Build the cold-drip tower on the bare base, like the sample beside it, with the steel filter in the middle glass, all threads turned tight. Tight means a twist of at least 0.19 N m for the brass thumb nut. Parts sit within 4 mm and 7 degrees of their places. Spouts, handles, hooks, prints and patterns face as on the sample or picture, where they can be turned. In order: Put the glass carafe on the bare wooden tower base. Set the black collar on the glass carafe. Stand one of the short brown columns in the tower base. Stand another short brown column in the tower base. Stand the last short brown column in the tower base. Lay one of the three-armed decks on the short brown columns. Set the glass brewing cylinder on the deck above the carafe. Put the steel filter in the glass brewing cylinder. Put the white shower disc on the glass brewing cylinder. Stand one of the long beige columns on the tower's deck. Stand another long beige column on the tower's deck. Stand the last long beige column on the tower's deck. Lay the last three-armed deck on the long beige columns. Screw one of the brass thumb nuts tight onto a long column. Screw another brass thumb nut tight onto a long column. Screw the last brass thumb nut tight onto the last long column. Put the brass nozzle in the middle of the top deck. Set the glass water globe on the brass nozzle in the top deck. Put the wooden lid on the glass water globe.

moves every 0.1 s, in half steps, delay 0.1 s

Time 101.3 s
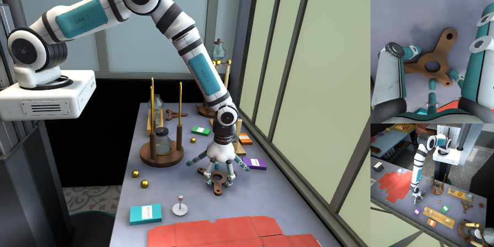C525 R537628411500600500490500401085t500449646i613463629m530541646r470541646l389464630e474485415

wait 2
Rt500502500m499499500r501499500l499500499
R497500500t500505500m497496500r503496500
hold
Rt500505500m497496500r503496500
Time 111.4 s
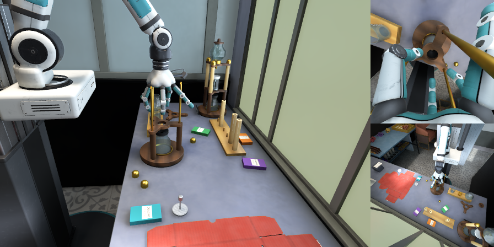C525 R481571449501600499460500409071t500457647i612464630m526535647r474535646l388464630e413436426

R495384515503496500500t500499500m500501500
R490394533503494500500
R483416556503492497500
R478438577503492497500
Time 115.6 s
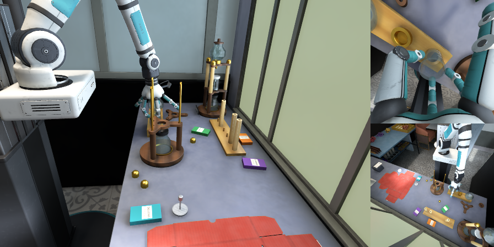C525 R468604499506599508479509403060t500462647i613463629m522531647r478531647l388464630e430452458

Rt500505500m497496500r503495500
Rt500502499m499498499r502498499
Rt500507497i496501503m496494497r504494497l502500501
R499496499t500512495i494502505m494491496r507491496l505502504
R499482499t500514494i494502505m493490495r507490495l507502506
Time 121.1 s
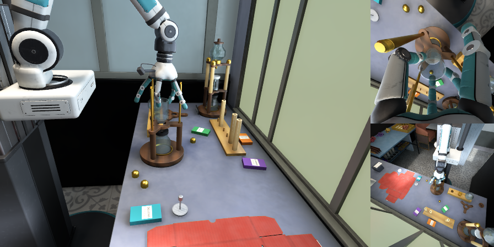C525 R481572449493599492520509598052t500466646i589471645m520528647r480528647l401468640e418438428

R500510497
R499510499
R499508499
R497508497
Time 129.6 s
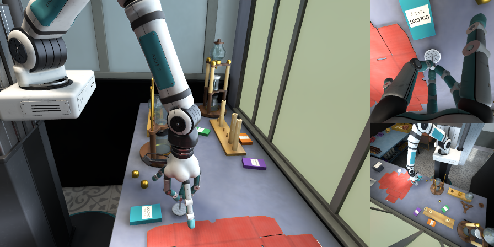C525 R503617373500600500583501556009t500489647i600467640m508511647r492511647l397467638e456466393

R499496501
R499482501
R497464500500498500500
R497442500500494500500
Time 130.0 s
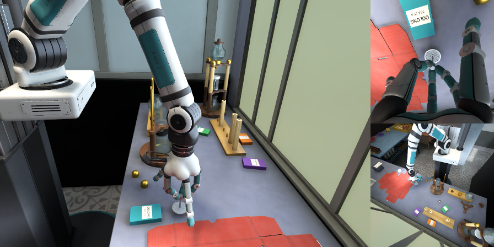C525 R503613373500600500583501556009t500489647i596468642m508511647r492511647l400468640e454463394

R497422503500490500500
R495400515500486500500
R490388528500482500500
R485388549500478500500
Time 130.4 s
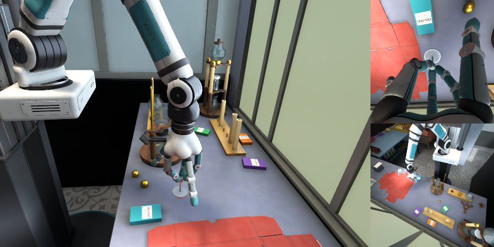C525 R502597375500600499578500563009t500489647i596468643m508511647r492511647l400468640e447455398

R480398567500476500500
R474412585501474501500
R471426596501472501500
R471434602501472501500
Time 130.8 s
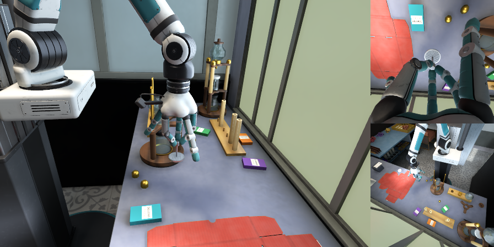C525 R497575394500600499563501577009t500489647i596468643m508511647r492511647l400468640e426441411

R469440606501472501500
R469442606501472501500
R469440606503472500500
R469440606503472500500
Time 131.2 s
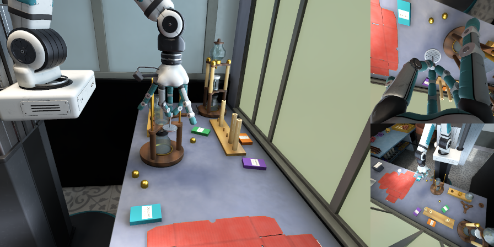C525 R491562416500600499546501589009t500489647i596468643m508511647r492511647l400468640e411436419

R468442605500474500500
R471444602500476500500
R472450595503480500500
R478466580504484502500
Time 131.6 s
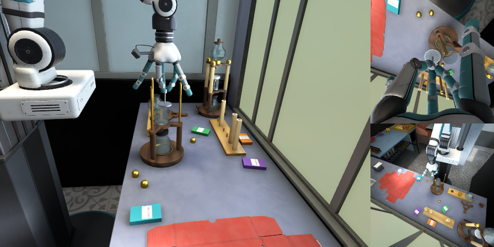C525 R484550438501600499530501596009t500489647i596468643m508511647r492511647l400468640e399434421

R483486564501488501500
R489516545501492501500t500508495i504499498r506493495
R493538528503494500500
R497542511503496500500
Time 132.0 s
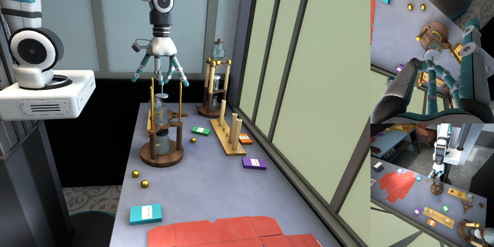C525 R482552449500600499523501597009t500489646i598468641m508511647r492511647l400468640e401435422

R499532501
R499518499i499501501
R499504499500500500500
hold
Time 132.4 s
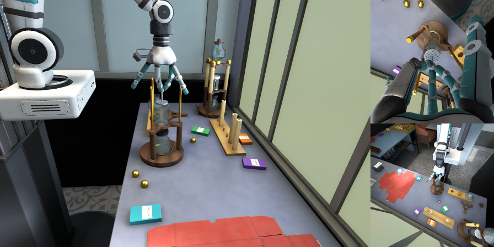C525 R482557449500600499522500598009t500489646i599468641m508511647r492511646l400468640e404435423

Ri501500499
hold
hold
R499498496
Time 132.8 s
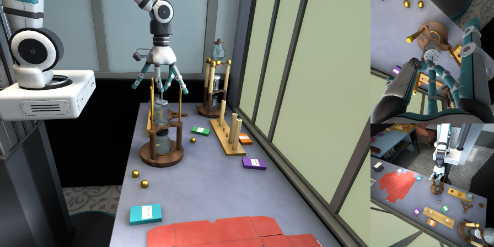C525 R482557449500600499522501598009t500489646i596469643m508511647r492511646l400468640e404435423

R500498494
hold
hold
hold
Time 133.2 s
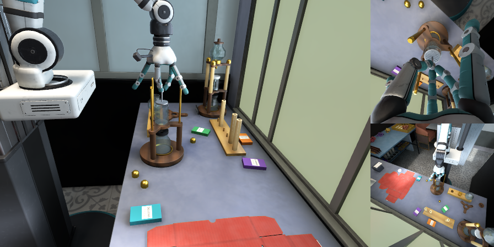C525 R482557449500600499522501598009t500489646i595469643m508511647r492511646l400468640e404435423

R499500499
R499502499
R497504497
R497506497
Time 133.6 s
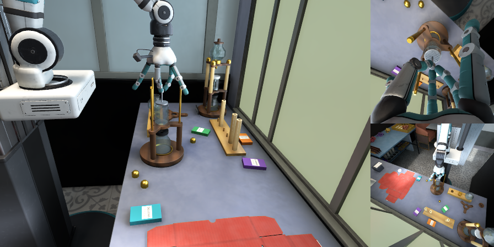C525 R482558449500600499522501598009t500489646i595469643m508511647r492511646l400468640e404435423

R497506497
R499506499
R499506499
R499506499
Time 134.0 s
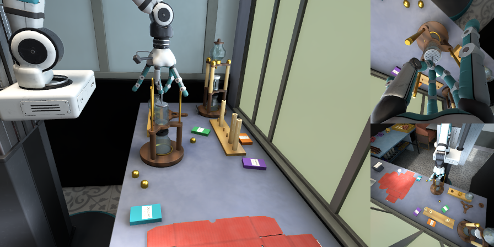C525 R482560449500600499522501598009t500489646i595469643m508511647r492511646l400468640e405435423

R499506499
R497508497
R497506497
hold
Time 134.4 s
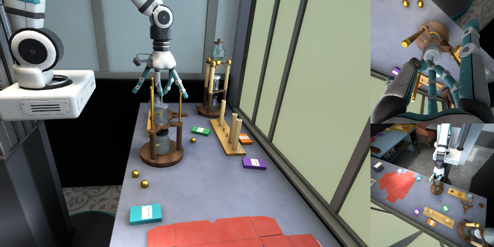C525 R481561449500600499522501598009t500489646i595469643m508511647r492511646l400468640e406435424

hold
R500510497
R500526497
R500542497
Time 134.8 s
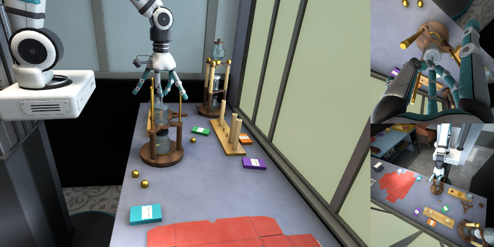C525 R481564449500600499522501598009t500489646i595469643m508511647r492511646l400468640e408436424

R499548499
R499540499
R497528497
R499514496
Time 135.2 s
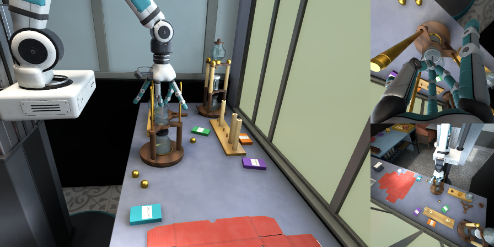C525 R482573449500600499522501598009t500489646i595469643m508511647r492511646l400468640e415437426

hold
hold
hold
R499500499t500504498i502499499m497497498r503496498
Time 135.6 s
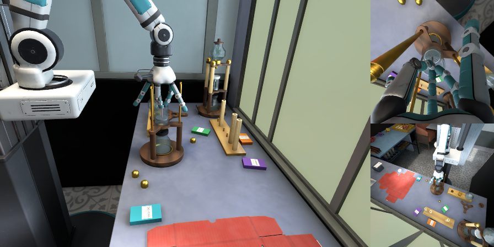C525 R482574449500600499522501598009t500489646i595469643m508511647r492511646l400468640e415437427

Rt500501500i501500500m500499500r500499500
Rt500499500m500501500r500501500
R499496499m501501500r500501500
R497494497t500499499r499501499
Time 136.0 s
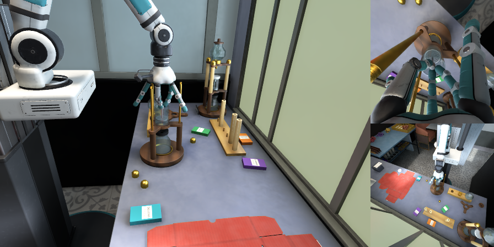C525 R482574449500600499522501598012t500487647i595470643m509512647r492512647l400468640e415437427

R499492499t500499499i502499499m501501499r499501499l499500499
R499488499t500496500i507497495m501502500r498502500l493498495
R499482499i510496493l492498494
R497478497i514495489l491497493
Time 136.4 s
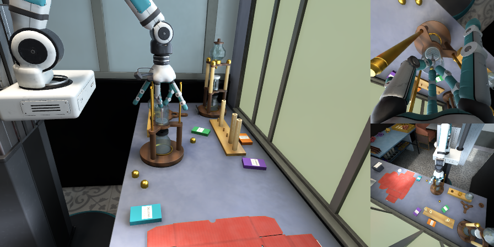C525 R482572449500600499522501598016t500484646i599468640m510513647r491513646l396466637e413437426

R499480496i510497492l494498494
R500486497i508498493l495498495
Ri506498494l496499496
Ri506498494l498499498
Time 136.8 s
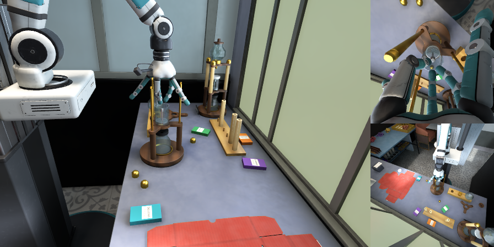C525 R482569449500600499522501598017t500483647i608465633m510513647r490514646l392465633e411436425

Ri506498494l495498495
R497496497t500498500i506498494m501502500r499501500
R497484497t500495500i504499496m503504500r497504500
R500468497t500491500i504499496m505507500r495507500l497499498
R502446496t500489500m506509500r493509500
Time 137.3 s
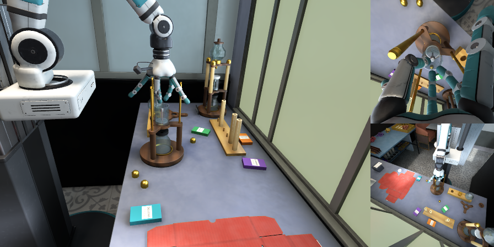C525 R481567449500600499522501598022t500480647i609465632m511515647r489515646l391464633e410436425

R500432492t500489500m507510500r493510500l496499496
R504438478500502500500t500489500m507510500r493510500l497499497
R511458461500504500500t500489500m508510500r493510500
R520486442500506500500t500488500m508510500r493510500
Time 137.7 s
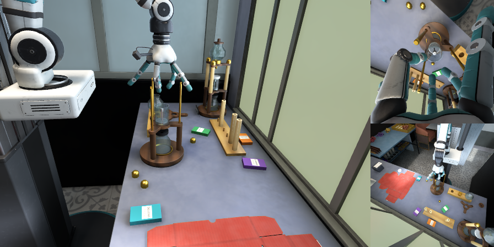C525 R483554445500600500523500597052t500465647i609465632m520527646r480527646l387463629e401435422

R528510424499506501500t500489500m507509500r493509500
R533528405500508503500t500493500
R535536393500510500500
R537540386500512500500
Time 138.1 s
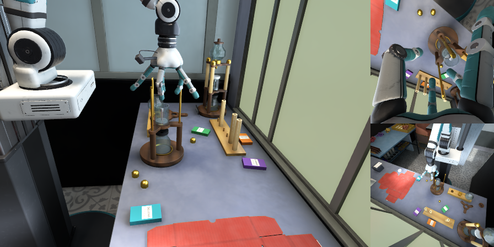C525 R488557429499600500528500596073t500455647i609465632m526536647r474536646l387463629e406435421

R539540384499512501500
R537542386499512501500
R537540386497514500500
R534540386497514500500
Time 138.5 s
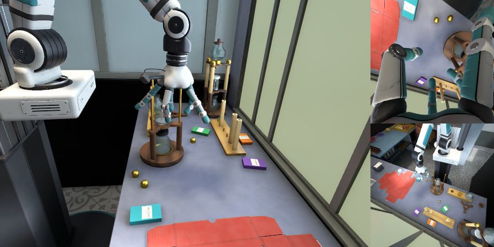C525 R497566405498600500536500593074t500455647i609465632m527536647r473536646l387463629e419438416

R531542385497514500500
R524542384497514500500
R520542382497516500500
R515542382497516500500
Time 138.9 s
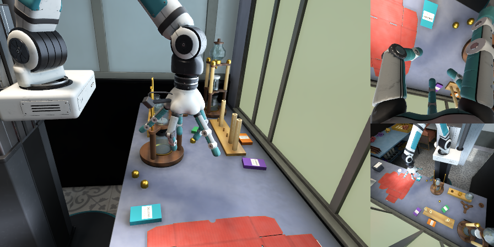C525 R503576377497600500547502588074t500455647i609465632m527536647r473536646l387463629e434446404

R509542382497516500500
R503540381497514500500
R499540382499514501500
R493542382499516501500
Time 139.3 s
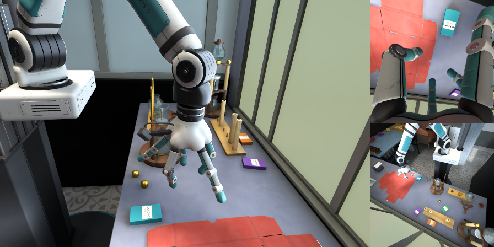C525 R505585352496600500557502582074t500455647i609465632m527536647r473536646l387463629e442454390

R489542383497516500500
R482540384497514500500
R478540386496514501500
R472540385496514501500
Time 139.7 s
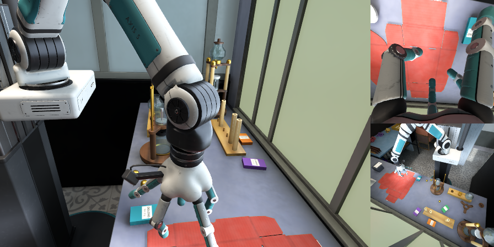C525 R501595327495600500566504575074t500455647i609465632m527536647r473536646l387463629e445465376

R470540387497514500500
R468538386497512500500
R466538388499512501500
R466538388499510501500
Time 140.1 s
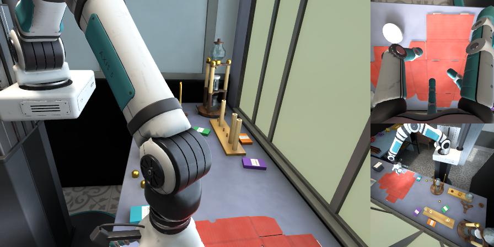C525 R495603302494600500572505569074t500455647i609465632m527536647r473536646l387463629e445478362

R466538391497510500500
R470534401497508500500
R475528415497506500500
R479522435497504500500
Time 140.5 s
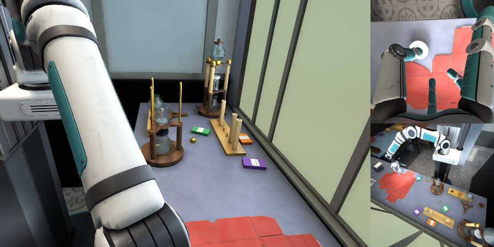C525 R489611280493600500576505564074t500455647i609465632m527536647r473536646l387463629e443494351

R484518455497504500500
R491520475
R496522490
R499514499
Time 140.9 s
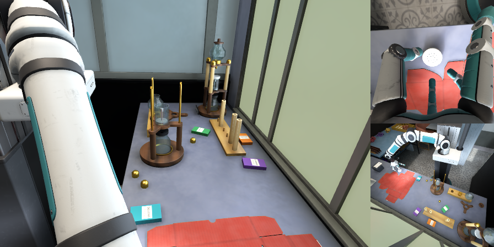C525 R487616274493600499577506563074t500455647i609465632m527536647r473536646l387463629e442502348

hold
hold
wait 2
R497496503
R497496506
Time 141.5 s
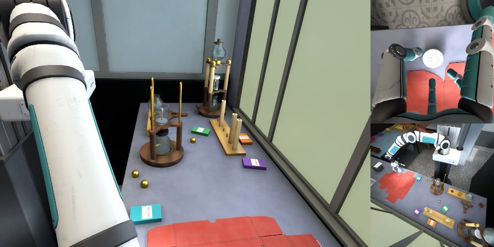C525 R487617274493600499577506563074t500455647i609465632m527536647r473536646l387463629e442503348

hold
hold
hold
R499510501
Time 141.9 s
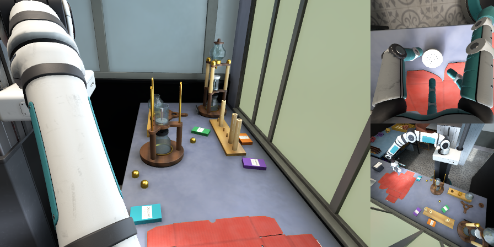C525 R487617274493600498577506563074t500455647i609465632m527536647r473536646l387463629e442502348

R499524501
R499536501
R499540501
R499536501500502500500
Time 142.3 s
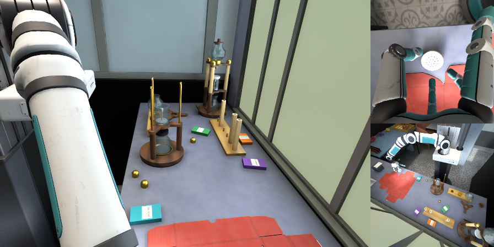C525 R487623274493600499577506563074t500455647i609465632m527536647r473536646l387463629e442507347

R499526501
R499512501
hold
hold
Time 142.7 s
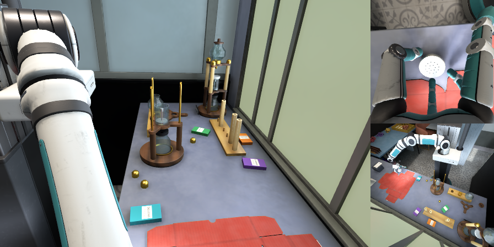C525 R487628274493600499578506562074t500455647i609465632m527536647r473536646l387463629e443511346

hold
R499500501t500504500m498497500r502498500
Rt500505500m497496500r503497500
Rt500505500r503496500
Rt500505500m497496500r503496500
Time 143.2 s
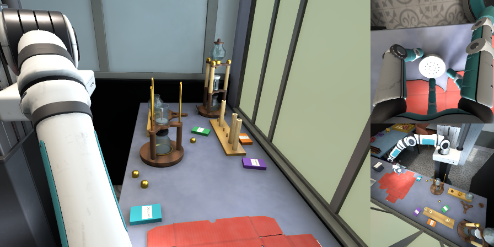C525 R487628274493600499578506562070t500458647i609465632m525535646r475535646l387463629e443511346

Rt500505500m497496500r502496500
Rt500505500m497496500r502496500
Rt500505500m497496500r502496500
Rt500505500m497496500r503497500
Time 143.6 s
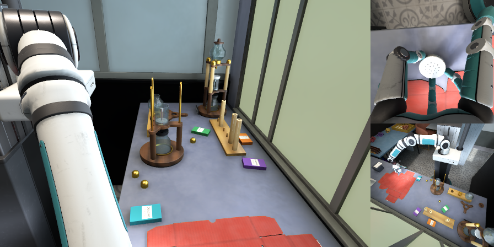C525 R487628274493600499578506562058t500464647i609465632m522530647r478530646l387463629e443511346

Rt500501500m500499500r500501500
Rt500504498i503499497m498497499r502498499l501501501
Rt500508497i500499500m496494498r504495498l506502505
R497488506t500511496i496501503m494492497r506492497
R497476511500498500500i494502504l506502505
